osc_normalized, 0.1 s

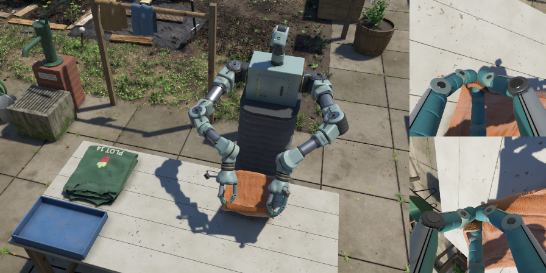R 739 -95 166, 61 11 -78, -75 38 -54, 0, tips 0 -9 144, 4 -1 145, -10 2 146. L 740 116 174, 62 -8 -78, 56 -64 52, 2, tips 0 7 147, 7 -5 148, -9 -4 149. Base. Camera 1757 86 1523, -71 -19 -68, -27 96 1

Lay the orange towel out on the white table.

[0.014, -0.002, -0.007, 0.001, -0.008, -0.003, 0.42, 0.000, 0.000, 0.000, 0.000, 0.000, 0.000, 0.000, 0.000, 0.000, 0.015, 0.000, -0.005, 0.000, -0.006, 0.000, 0.28, 0.000, 0.000, 0.000, 0.000, 0.000, 0.000, 0.000, 0.000, 0.000, 0.000, 0.000, 0.000]
